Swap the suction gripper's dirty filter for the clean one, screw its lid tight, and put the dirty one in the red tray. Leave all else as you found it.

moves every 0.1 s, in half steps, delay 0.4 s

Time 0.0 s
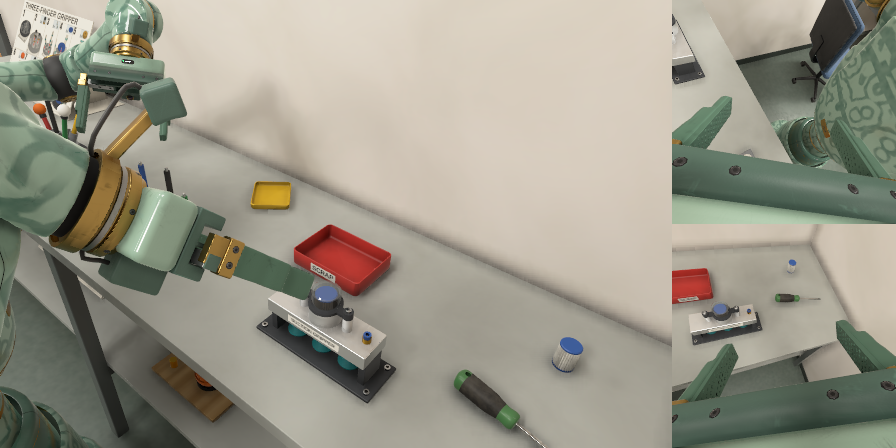C535 R485569331569564533564465432110e433590271 L416581428506561421403484480110e357586500

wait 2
R502498502502502500500
R507498505506504501500
R512496508512504500500
R518494511516506499500
R523492512520508498500 L498498498
R529488515524510498500e503504504
R536486518528512497500e503502504
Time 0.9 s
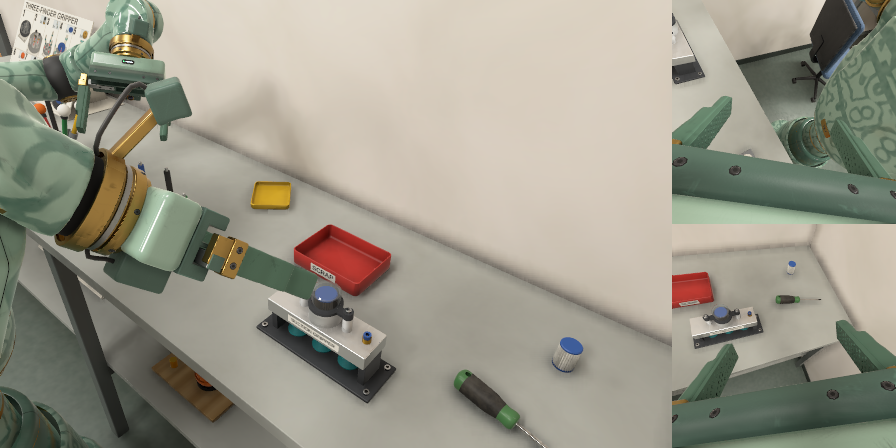C535 R486568332570563534563469429110e433590272 L416581428506561421403484480110e357586500

R542482519530512495500e505506507
R546478520533514492500e506510509
R553476521537514489500e506512511
R558470520538512487500e508516513
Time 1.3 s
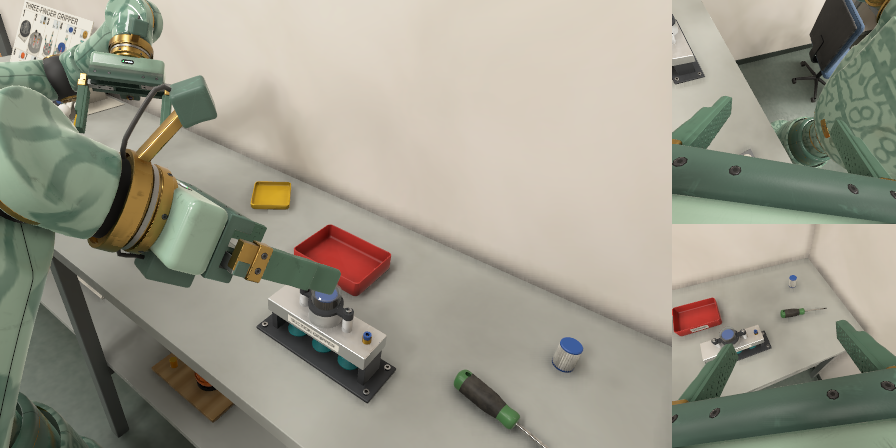C535 R493566336573556539557481420110e434591273 L416581428506561421403484480110e357586500

R560466520540512483500e511516516
R562460519541512478500e511514516
R562456519538510475500e511516516
R558454520537506471500e511516518
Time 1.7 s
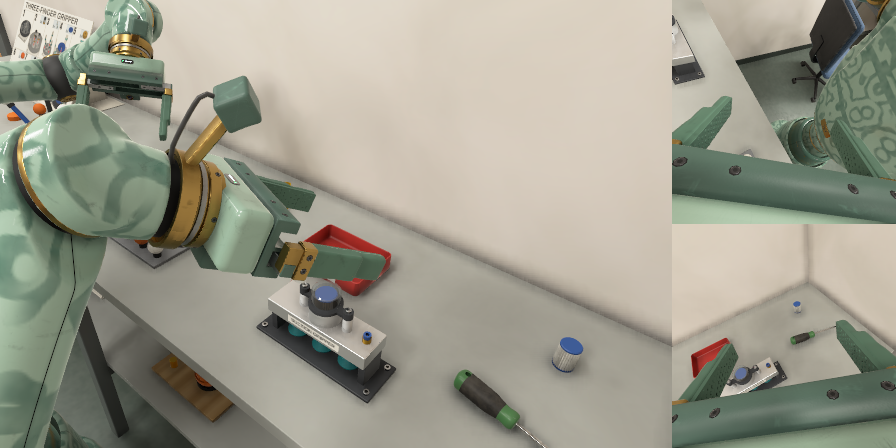C535 R506560341581538544547502412110e435592275 L416581428506561421403484480110e357586500

R553452523534504465500e511518518
R545452526530500462500e512518520
R532452533525494459500e512516520
R520456541520488456500e512516522
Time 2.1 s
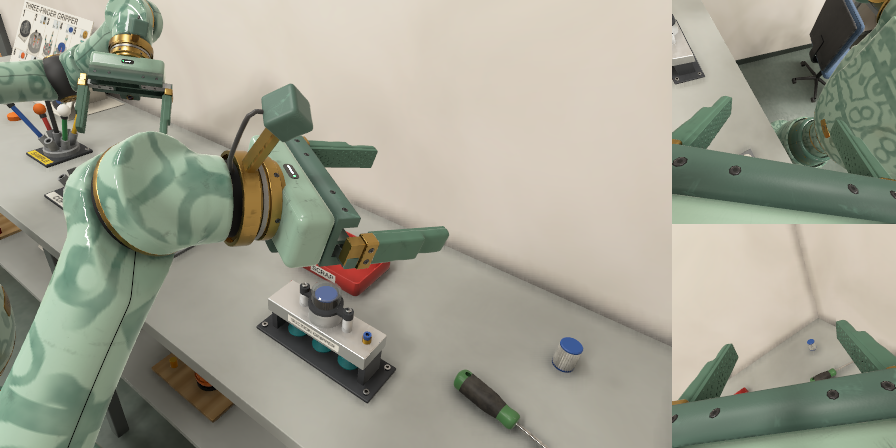C535 R518553345588514545543517411110e438594278 L416581428506561421403484480110e357586500

R506464554514482455500e512514522
R492474567506476454500e514512524
R476486580500470453500e514512524
R461502588492466455500e514510524
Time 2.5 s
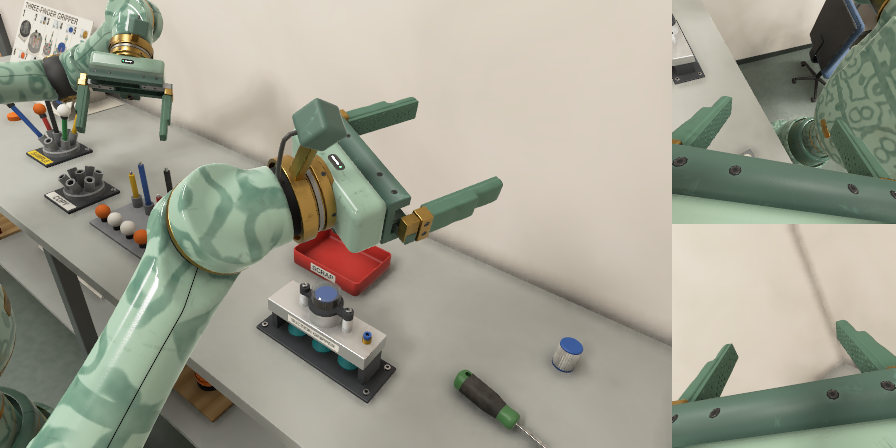C535 R526543352585480548552520417110e441596282 L416581428506561421403484480110e357586500

R446518597484460456500e514506524
R434534599476454460500e516502523
R428548596469452461500e516500523
R427564590463454464500e519496525
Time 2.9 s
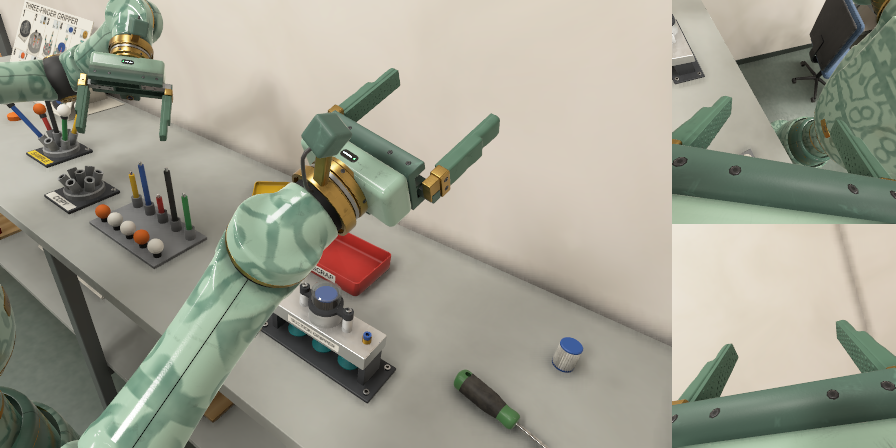C535 R522540369563455564571500430110e444598287 L416581428506561421403484480110e357586500

R427576580458454467500e521492527
R432586565452456470500e521488525
R440596551444458473500e521484527
R451600535442462480500e521480527
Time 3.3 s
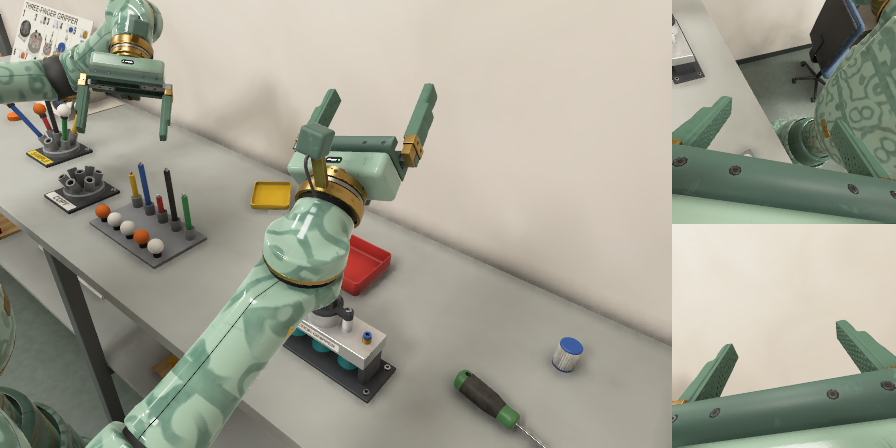C535 R508550390524459588585465461110e448598292 L416581428506561421403484480110e357586500

R465602519440468484500e521478525
R476602504439472489500e521478525
R486596490438478493500e518478523
R494588477438484497500e516478522
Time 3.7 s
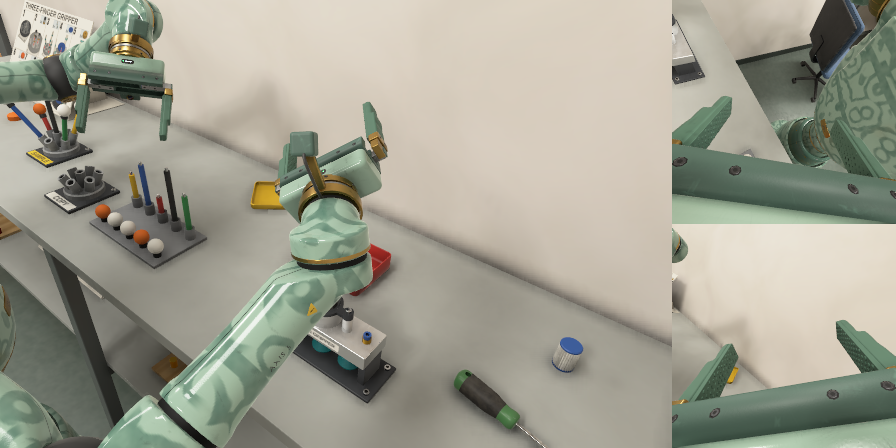C535 R495570401490494599582442505110e452596298 L416581428506561421403484480110e357586500

R500576467441490500500e514478520
R505566460443494502500e514478520
R509556458448498503500e511478516
R509544458452502507500e511480516
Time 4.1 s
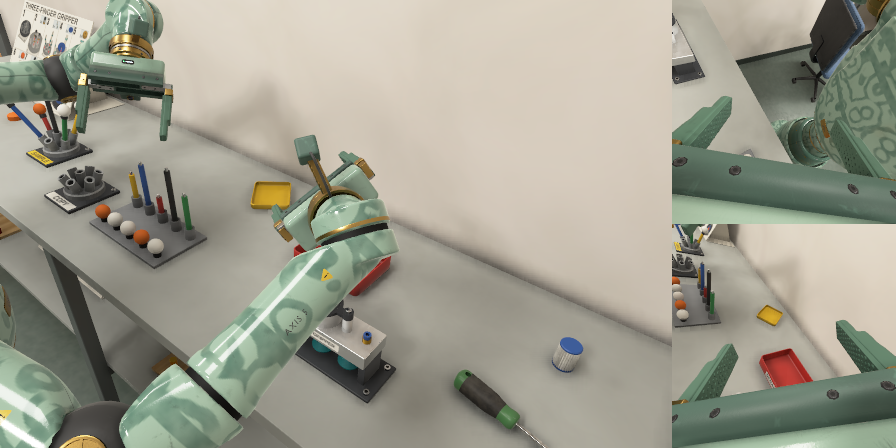C535 R492593399473542586574451547110e456592303 L416581428506561421403484480110e357586500

R509534458456506506500e509482515
R507526460460508505500e508484513
R508518464467508506500e508484513
R507512470470508505500e506486511
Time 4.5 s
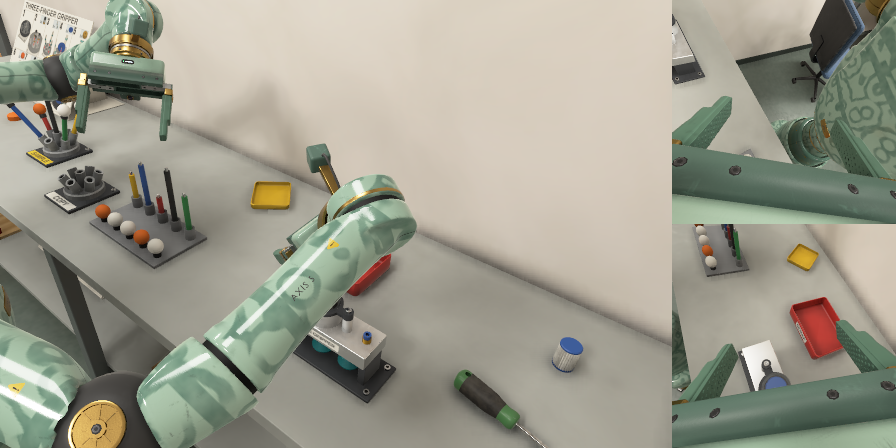C535 R494604390470570565575475561110e458587306 L416581428506561421403484480110e357586500

R506508475476506504500e506486509
R502504479482506503500e503490506
R501502486488504502500e503494506
R500500490492504501500
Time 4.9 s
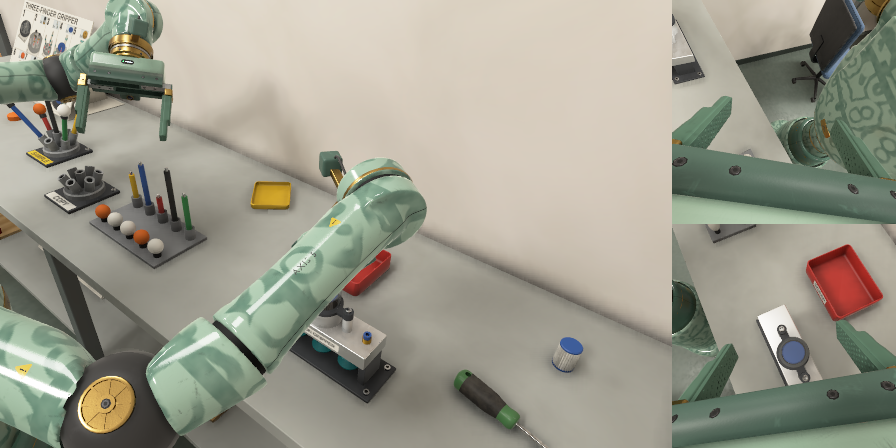C535 R495608383471582550579491561110e460584309 L416581428506561421403484480110e357586500

hold
R500498498498500500500
hold
hold
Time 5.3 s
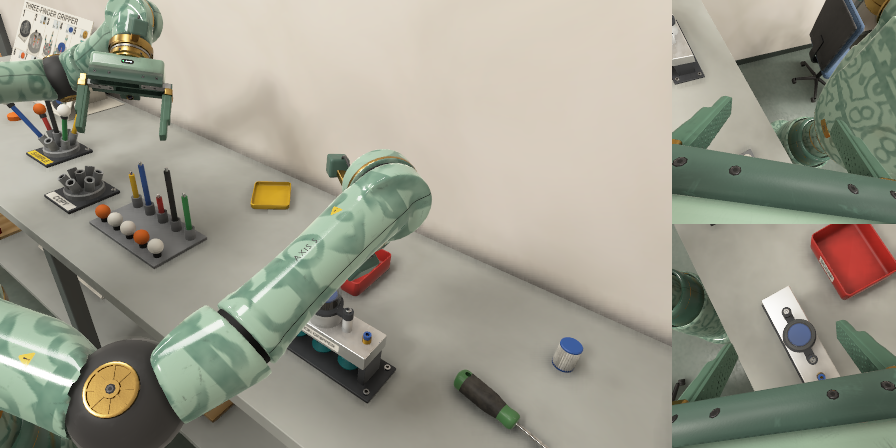C535 R496609379471586543581499558110e460583310 L416581428506561421403484480110e357586500

hold
B501497501
B503489503
B507479506
B510469508
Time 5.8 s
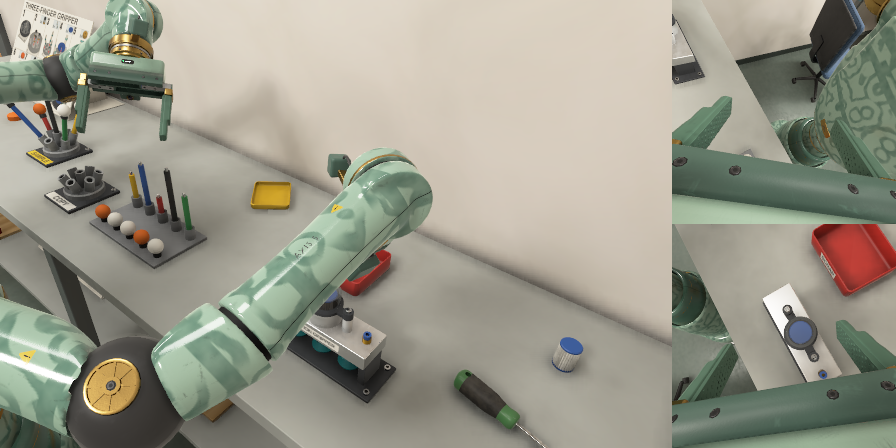C535 R496609379470586542581500558110e460582310 L416581428506561421403484480110e357586500

B513460511
L502500498 B516452514
R500500500 B518446515
B519441516
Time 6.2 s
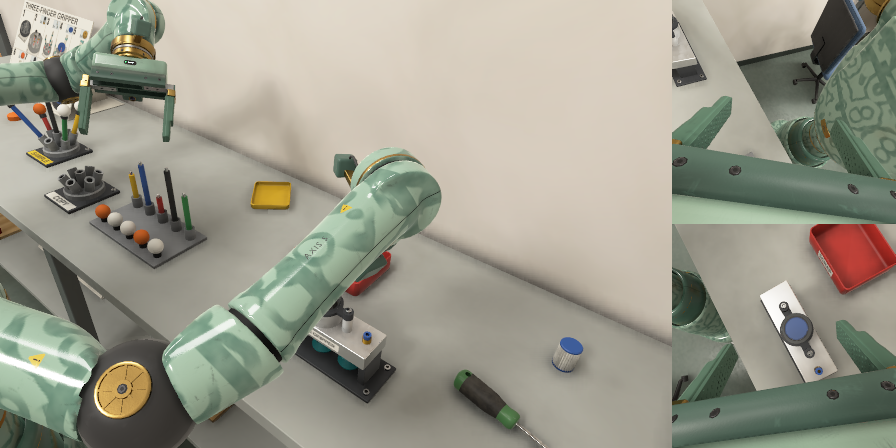C535 R503609376470586541580500559110e468582306 L422581424508561421404484478110e362586495

B520438517
B521436518
B522436518
B521439517
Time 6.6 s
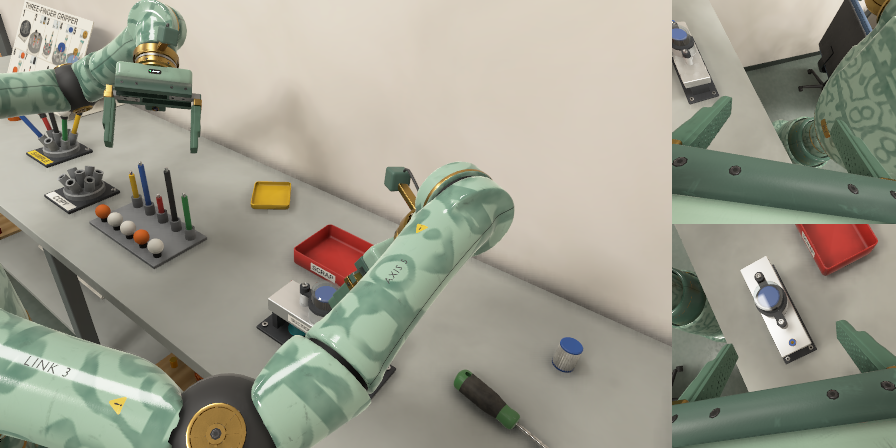C535 R518609370468586540578500562110e490582297 L436581414511561421405484475110e376586481

B518444515
B516450514
B514458512
B511466509
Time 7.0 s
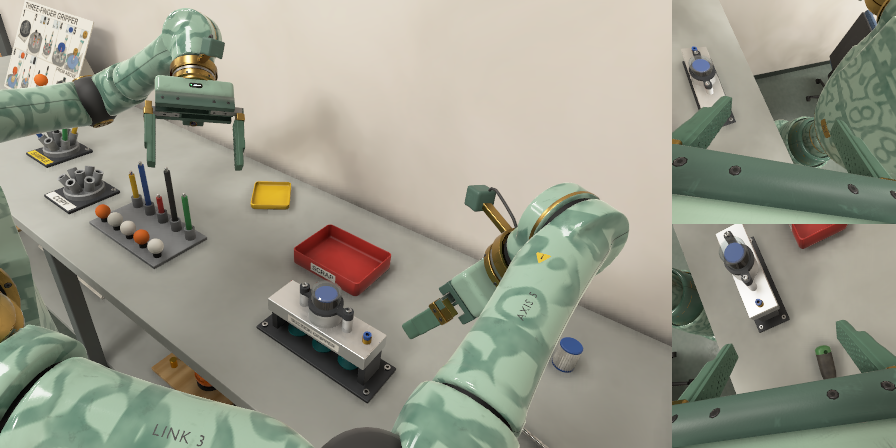C535 R541609361466586539575500566110e516582288 L457581401515561422406484470110e392586465

B507476506
B504488503
hold
hold
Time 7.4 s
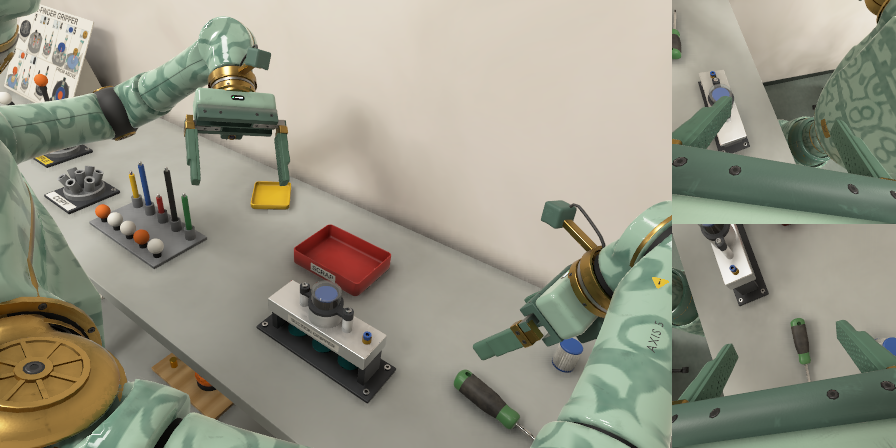C535 R558609356465586537572500569110e534582282 L472581392518561423407484466110e404586455

hold
hold
R502516498500500500475
R500532498
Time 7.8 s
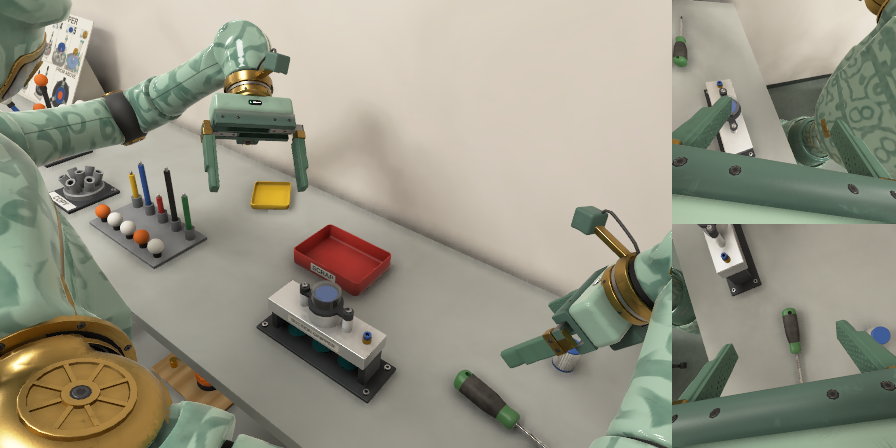C535 R562609355464586537571500570110e537582281 L475581391519561423408484465110e406586453

R501550496
R503562493498500498500
R503566493
R503564495
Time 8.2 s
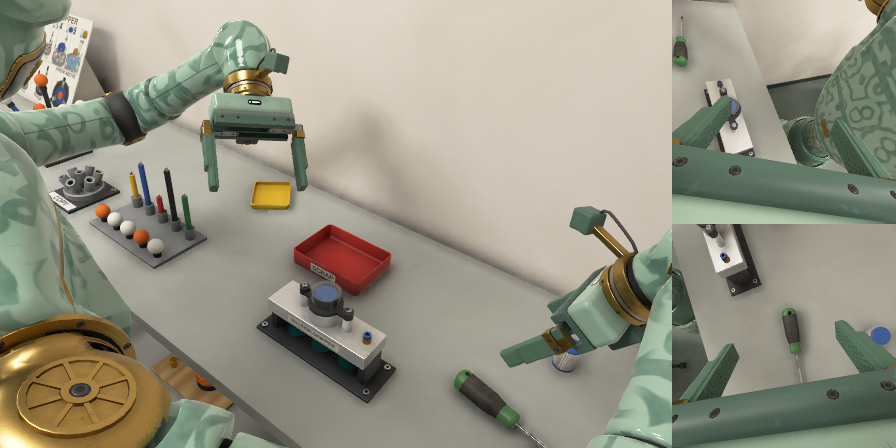C535 R562611355464586537571500570085e537584280 L475581391518561423408484465110e406586453

R503554495
R501540496498500498500
R500520498
R500506500
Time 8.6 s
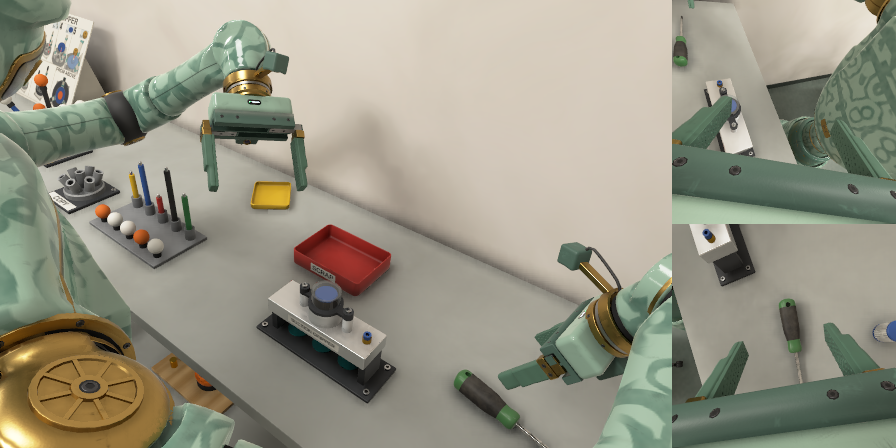C535 R563626354465586536571500570085e535590279 L475581391518561423408484465110e406586453

hold
hold
hold
hold
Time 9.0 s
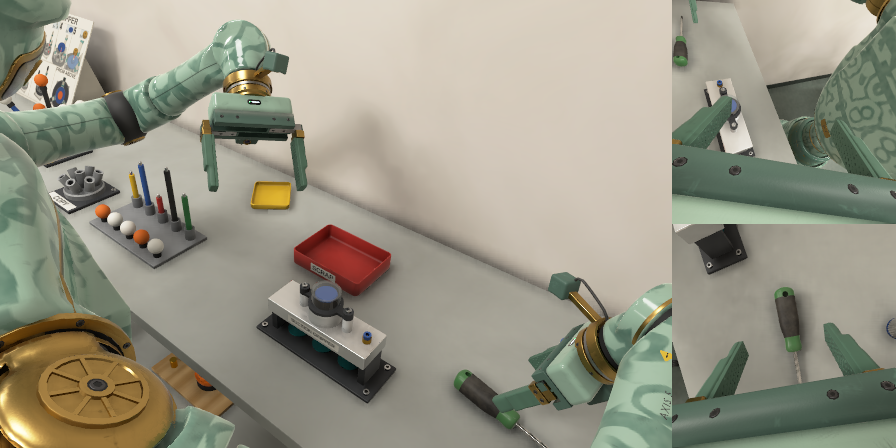C535 R563632353465587535571500570085e535592279 L475581391518561423408484465110e406586453

R500498498
hold
R498498498
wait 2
R500498500
R500508502500502500470
R501526504
R499546504502502500500
R501562504502502500500
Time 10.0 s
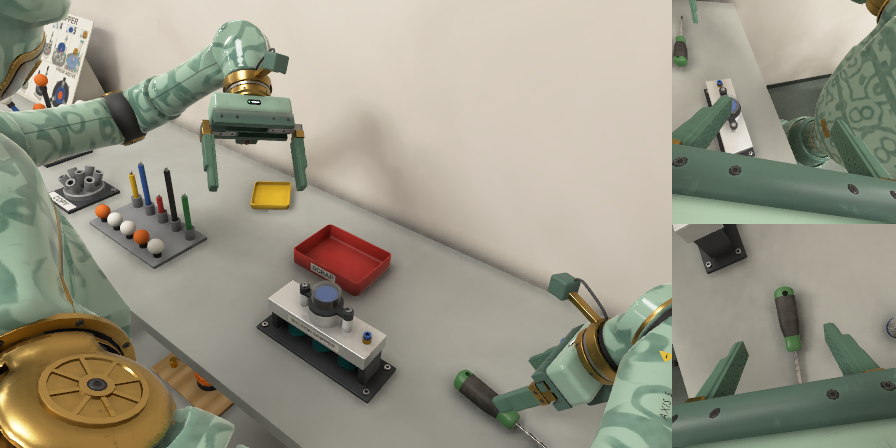C535 R563632353465587535571500570085e535592279 L475581391518561423408484465110e406586453

R501562504500502500500
R499554504500502500500
R498540502e491524506
R500526500
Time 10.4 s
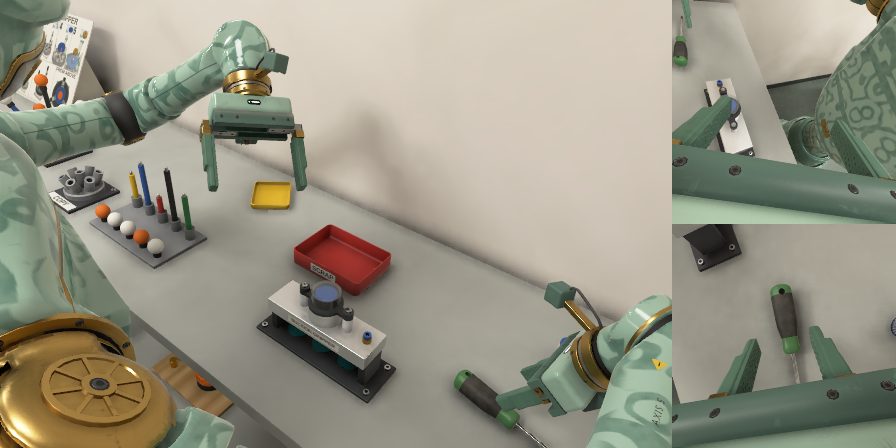C535 R563639354466587536572500569055e534596280 L475581391518561423408484465110e406586453

R500514500
hold
hold
R500498498500500498460
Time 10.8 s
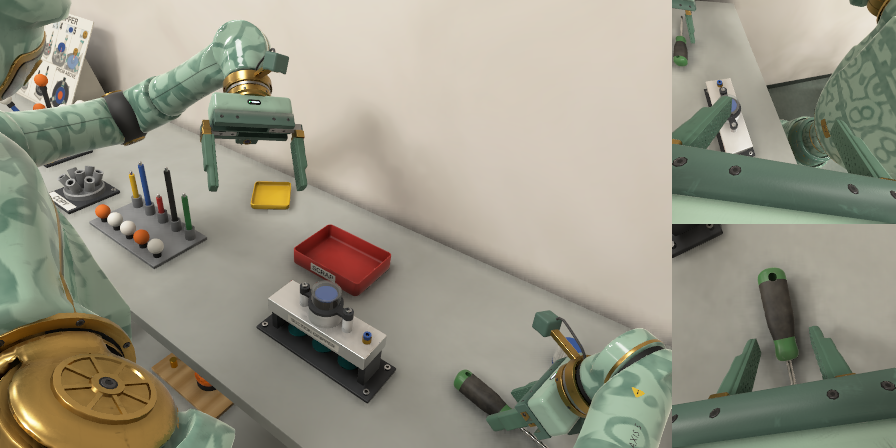C535 R563650355466587536573500569055e532600282 L475581391518561423408484465110e406586453

R500498498500500498460
R500498500500500500460
R498498500500500500490
R498496500500500500490
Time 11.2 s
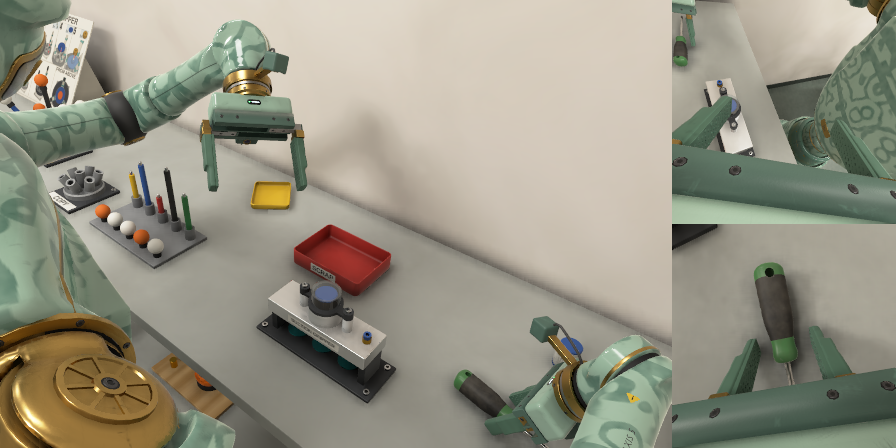C535 R563651355466587536573500569055e532601282 L475581391518561423408484465110e406586453

R500488498500500500490
R500476498
R500466500
R498460500
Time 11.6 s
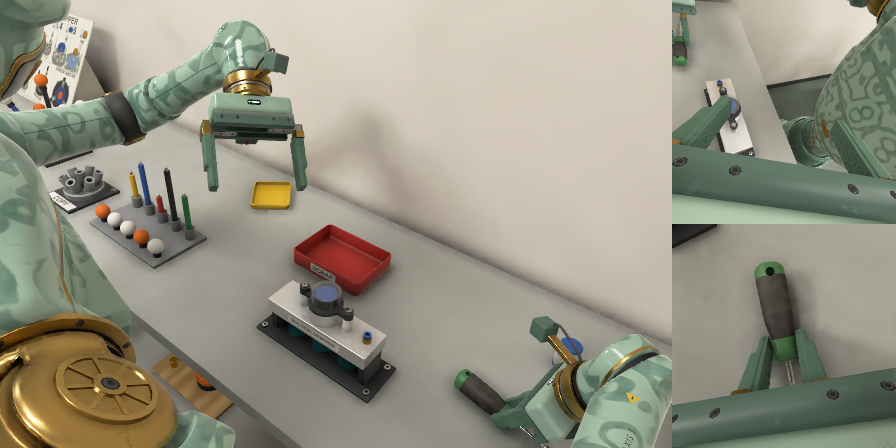C535 R563651355466587536573500569027e532600281 L475581391518561423408484465110e406586453

R498464500
R498472498
R500484498
R500494500
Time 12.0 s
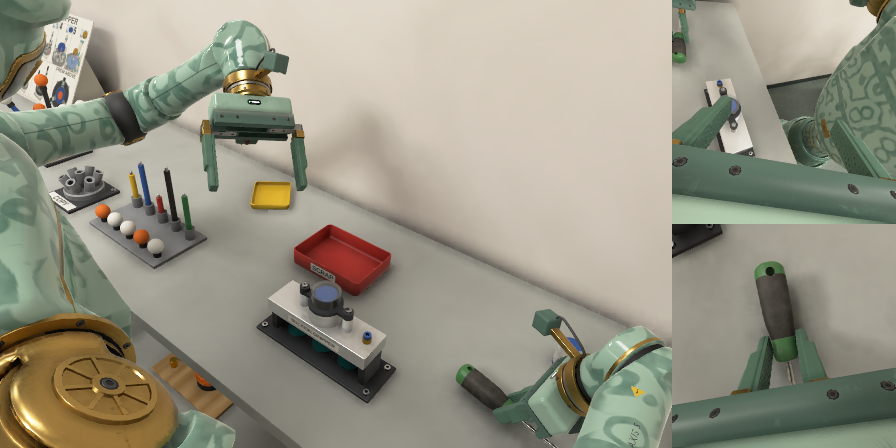C535 R563645355466587536573500568027e533598281 L475581391518561423408484465110e406586453

hold
hold
R489486508506502501500
R481474520513504502500
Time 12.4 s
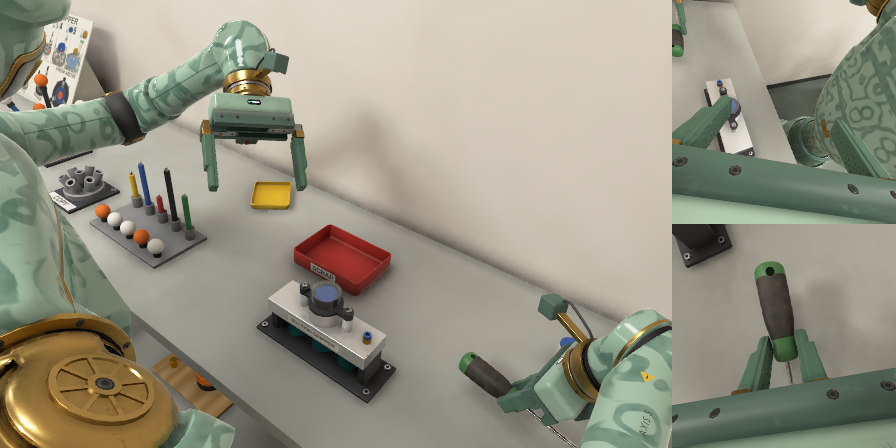C535 R563641355466587536573500568027e534596280 L475581391518561423408484465110e406586453

R473462529521506502500
R464450539525508504500
R459440544529510505500
R456432549534510506500e483532485 L500496500502500500460
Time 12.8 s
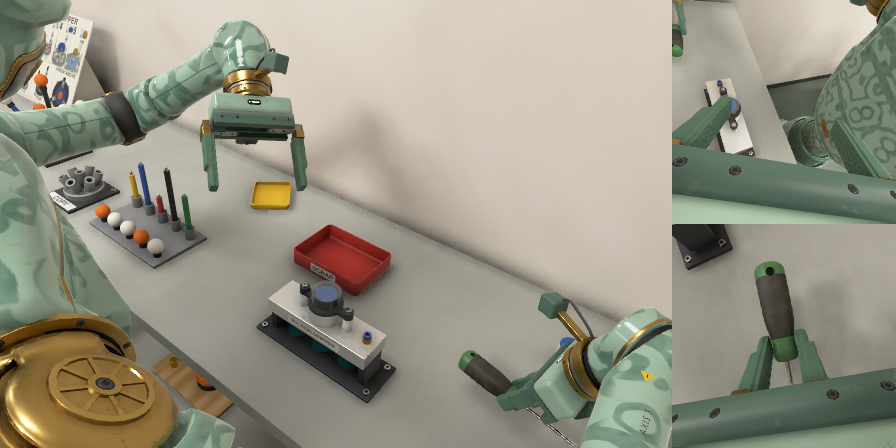C535 R562639356466586539574498568027e533597279 L475581391518561423408484465110e406586453

R454426549536510506500e480536489 L511486504506502497500
R455422545536510506500e481534493 L522474508511504492500
R457420542538510505500 L537460514516504487500
R458420540535512504500 L548448518522506484500
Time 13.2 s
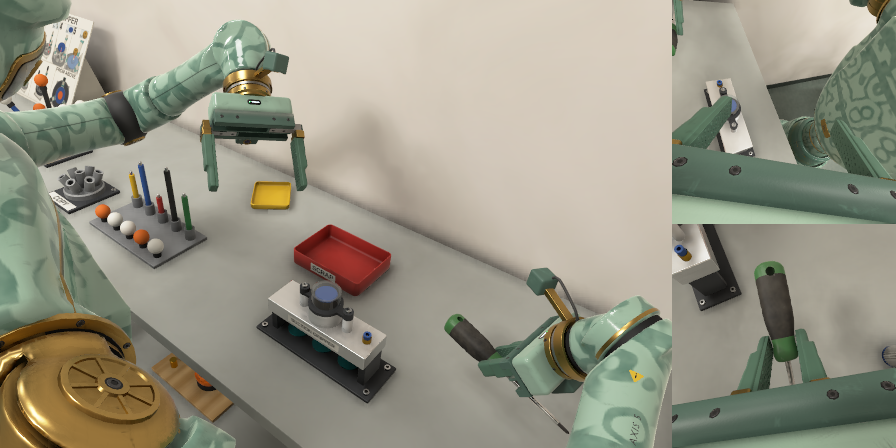C535 R553626366468573560579486560027e530602275 L475581391518561423408484465110e406586453

R457422542535512504500 L559436524527506483500
R458428540536510506500 L564430527529508481500
R457434542536510506500 L568434528531508478500
R457440544535510504500e471550534 L570446528531508478500
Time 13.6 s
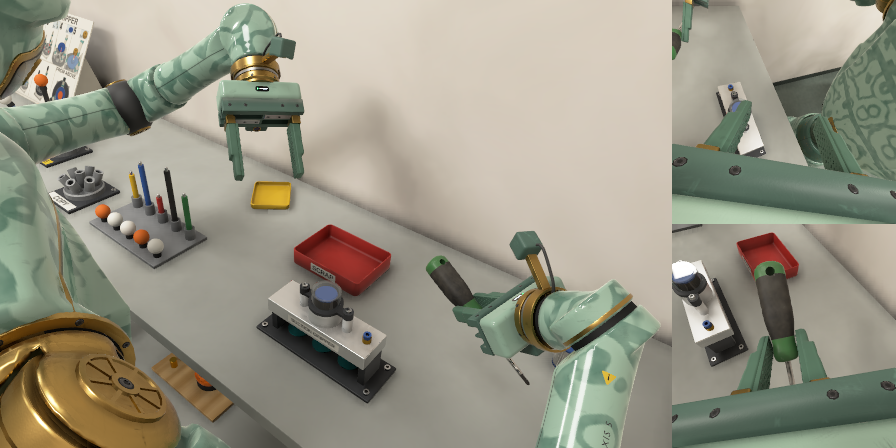C535 R545612375471556577583476550027e527609274 L482575393521566428406493467070e413575452

R457446544535510504500 L568464528529508479500
R458450540536510506500 L566478527529506479500
R462452535533510504500 L561494522527506481500
R466458528529508503500 L553506515522506484500
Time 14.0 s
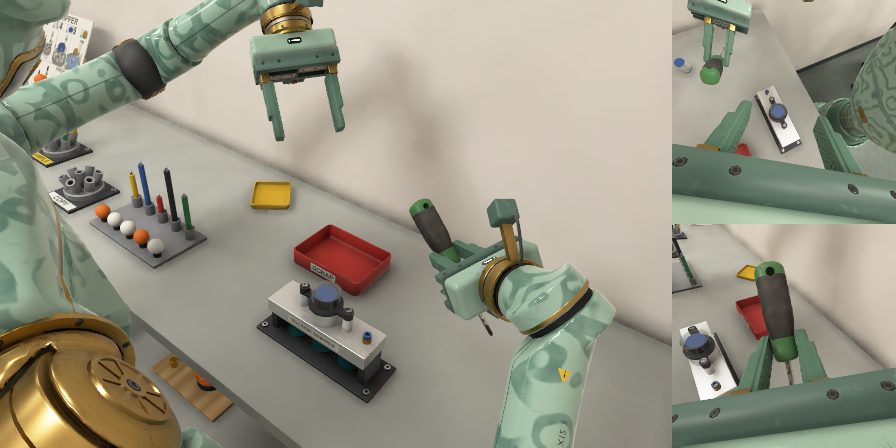C535 R536596384476533591588468535027e522617279 L496561398527577442404513474070e422556445

R473468521523506502500 L542512507514504487500
R480476514517506503500 L529512503511502492500
R489486506 L514508499505500495500
hold
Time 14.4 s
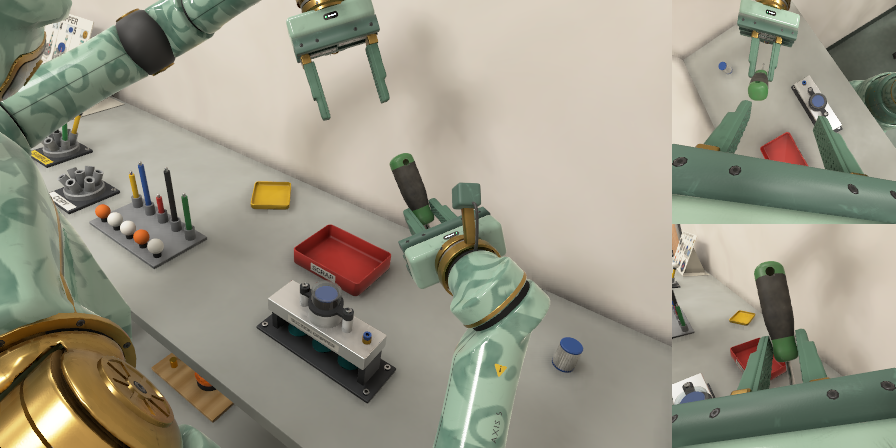C535 R528586392483509598591464519027e514627287 L509558403534583456406530484070e429548438

hold
hold
hold
hold
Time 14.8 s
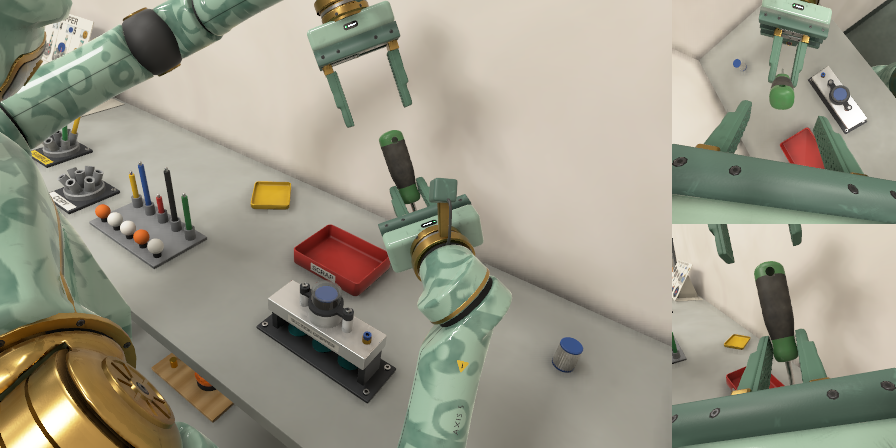C535 R525581395486499599592464513027e512629290 L515560404538583460408536487070e430549437

hold
L498498500
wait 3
L503504493498494502480
L508510486497490505500
L515520479495488507500
L518528476493486507500
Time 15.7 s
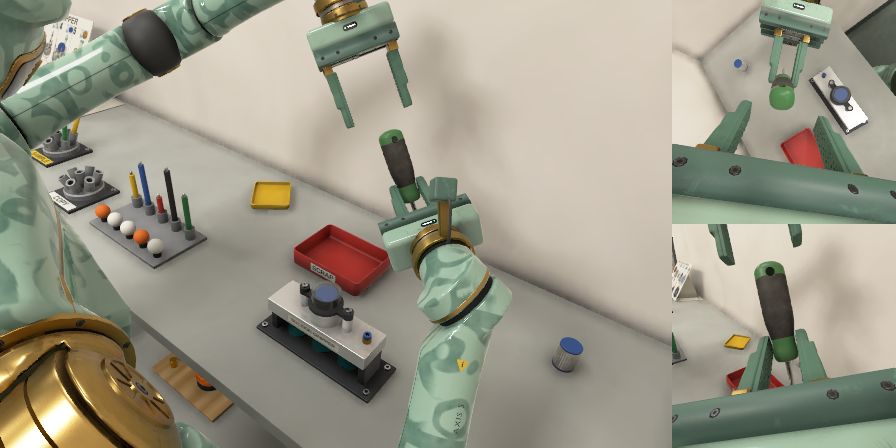C535 R524581395486499599592464513027e512629290 L515560404538583460408536487070e430549437

L520536476493488505500
L520540476496492503500
L518538478
L515532481
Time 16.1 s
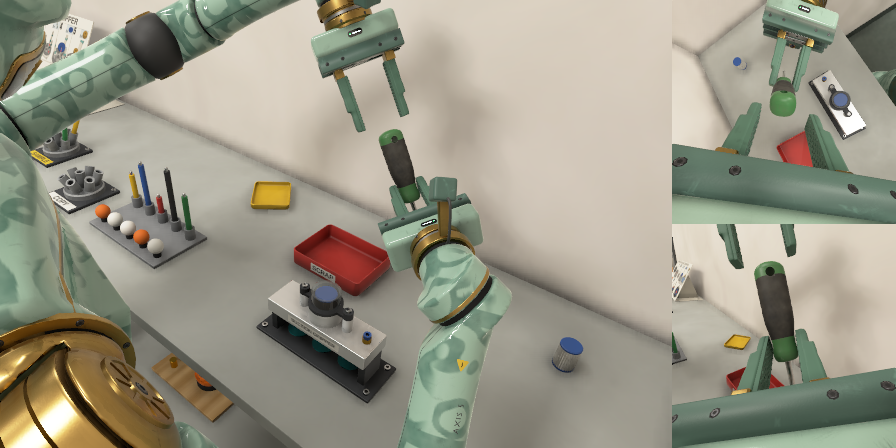C535 R525581395486499599592464513027e512629290 L518564400538584461408531478050e433551435

L510524486
L505514493
L502506498500500500500
hold
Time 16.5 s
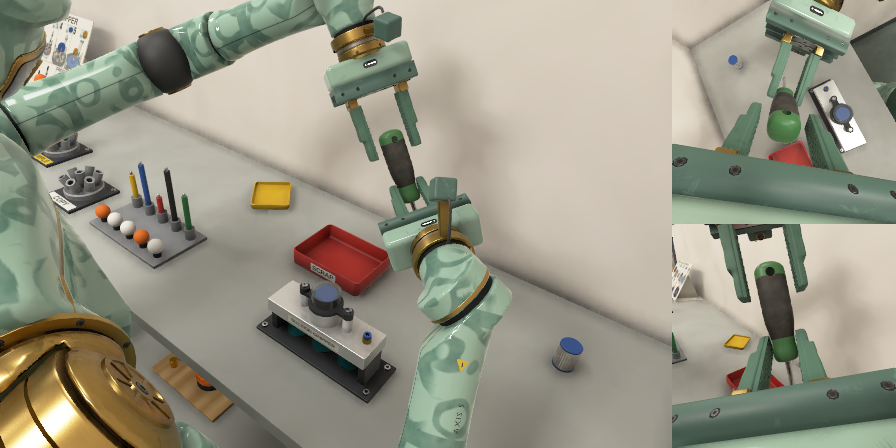C535 R525581395486499599592464513027e512629290 L522572396538584461408529474050e436556434

hold
L498498498500500500460
L498498498500500500460
L498498500500500500461
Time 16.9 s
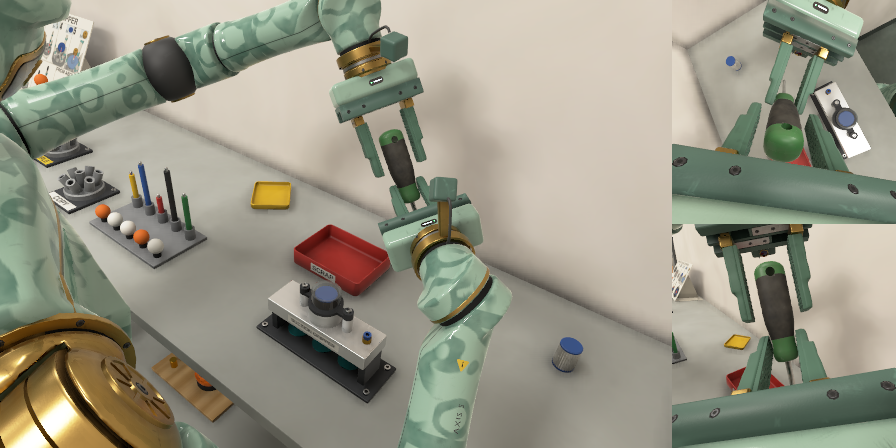C535 R525581395486499599592464513027e512629290 L523574395538584461408529474050e437557433

hold
hold
hold
R498498498502500500533
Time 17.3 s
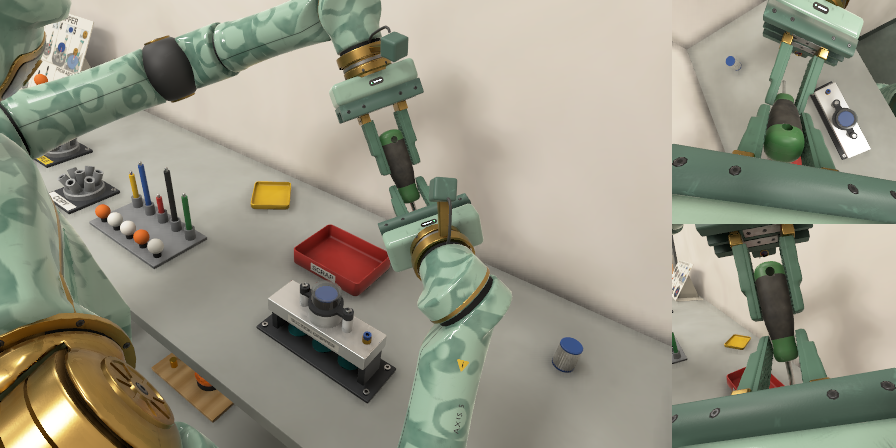C535 R524581395486499599592464513027e512629290 L523574395538584460408529474032e437557433

hold
R498500500500500500500
R500500500 L500498498
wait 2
R499498492
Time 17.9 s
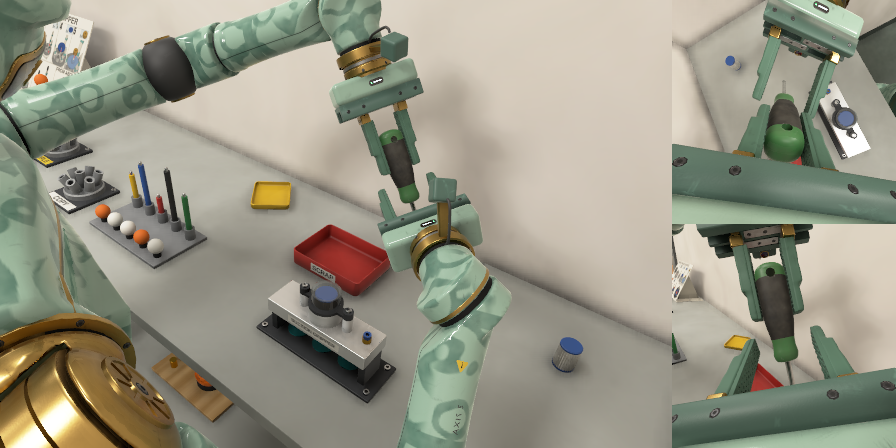C535 R524581395486499599592464513060e511630290 L523574395538584461408529474032e437557433

R500498478
R503500463498500500500 L495500495502500502500
R506502454494500501500 L492502487507500507500
R503502449488498502540e507490458 L486504480512500510500
R504504442482498503540 L479506473515500516500
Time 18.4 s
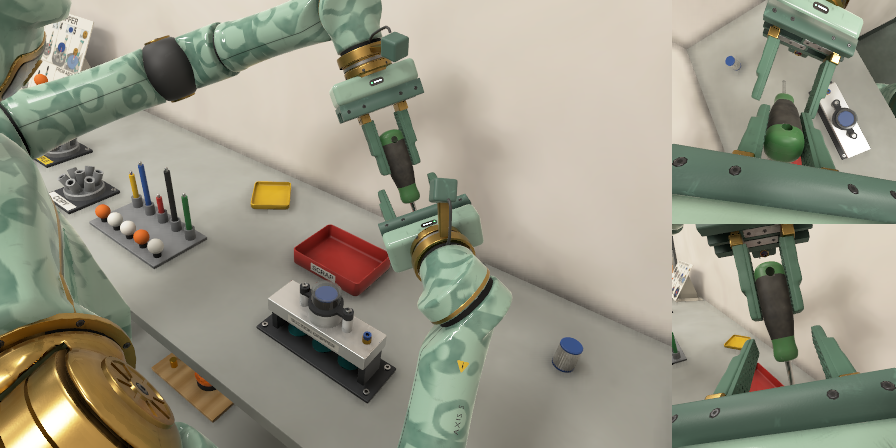C535 R525581393486499599592464513060e511630288 L523574395538584460408529474032e437557433

R504506442476498504533 L473506464520500519500
R502508445470500505500 L470504459524500522500
R500508443467498508500 L468504457525500524500
R498508441465498508500 L466504459525500526500
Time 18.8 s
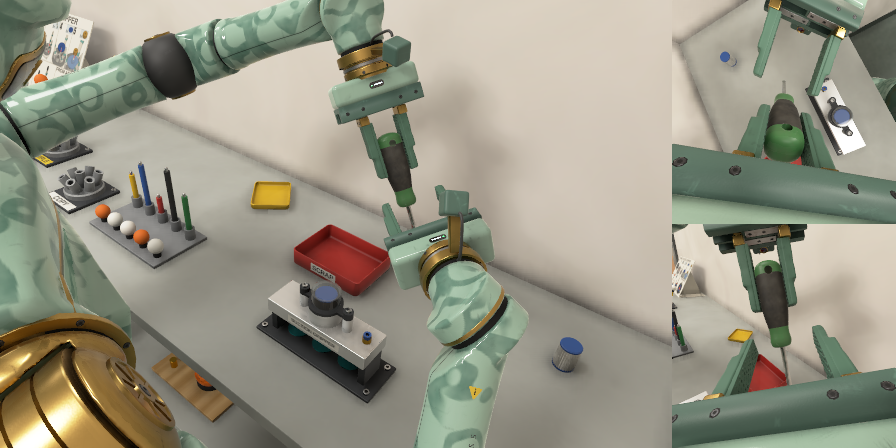C535 R526582382485507599593467516100e513627279 L520576391531589467406524476032e438553431

R498508443465498508500 L467502463525500524500
R500508443467498508500 L471500465522500520500
R500508441467498508500 L477500472517500515500
R500506441465498506500 L482500477514500512500
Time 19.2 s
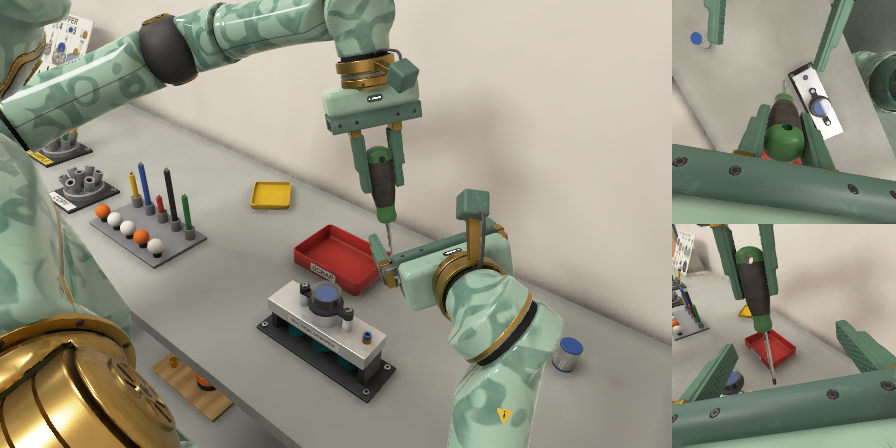C535 R526584371484526595594475523110e519617267 L514577383517597482403513479032e442544421

R498504445467498506500e515444469 L487498486510500508500
R497504452471498507500
R499504460477498506500
R499502470480498504500 L498500500
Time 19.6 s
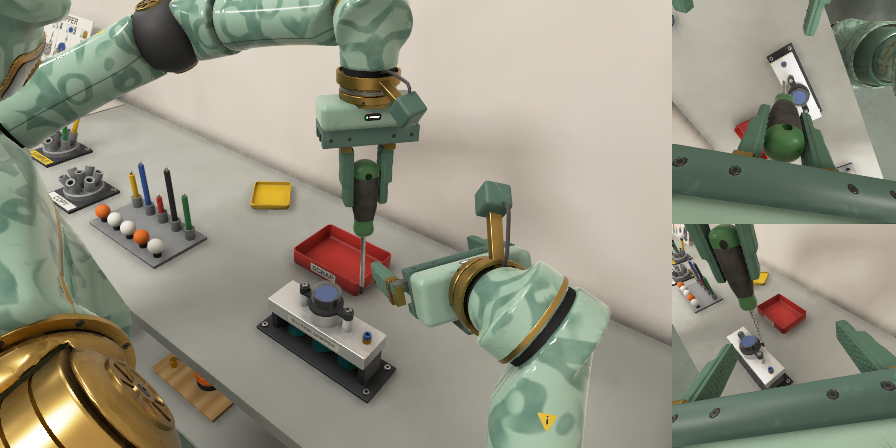C535 R527586357480551584595489529110e523604257 L508578376502600499402502480032e445538412

R498500480488498502500
R498500490
R499500496498500500500
hold
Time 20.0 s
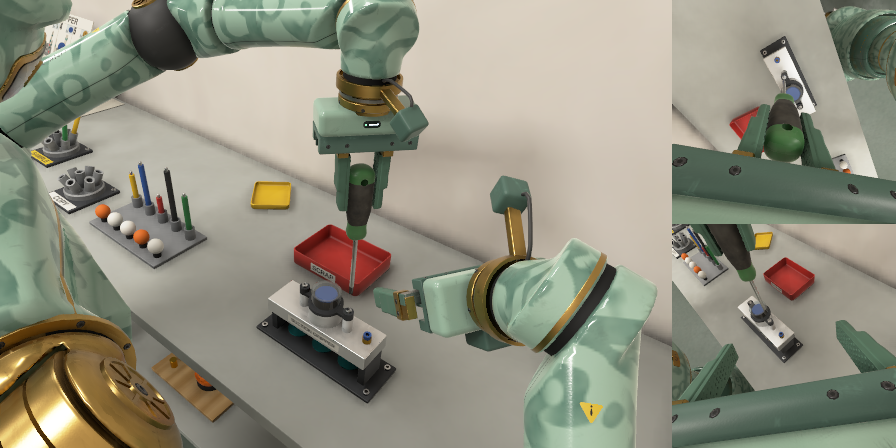C535 R527587349477563574595498531110e524595252 L508578375500600500402500480032e445538410

hold
L498504498500516500500
L498510498500532500500e503510506
L498516500500538500500
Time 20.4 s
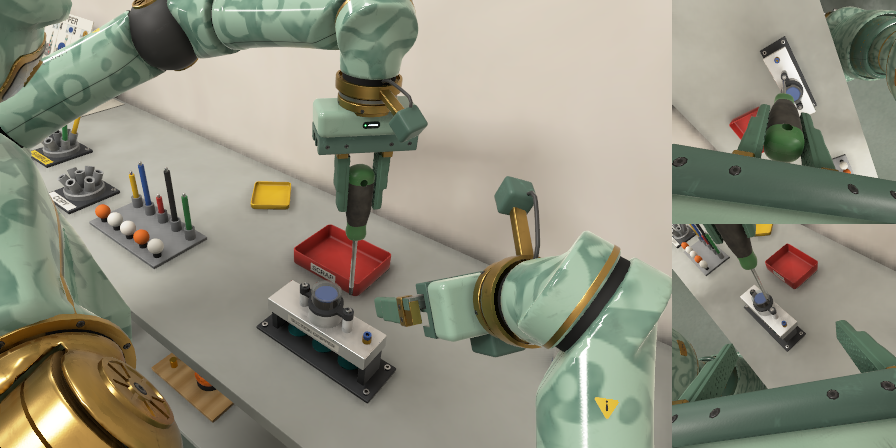C535 R527587347476566571595500532110e524594251 L507578375500600500402500480032e445538410

L498518500500538500500
L498518500500538502500
L498512500500540502500
L498506500500550500500
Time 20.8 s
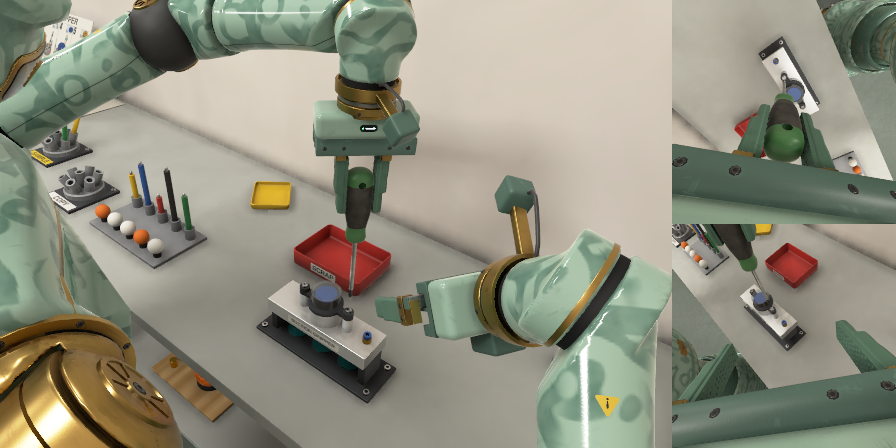C535 R527587347476566571595500532110e524594251 L507579375500600500400500495032e445539411

L498500500500558500500
L498498500500560500500
L498498498500558500500
L498498498500536500500
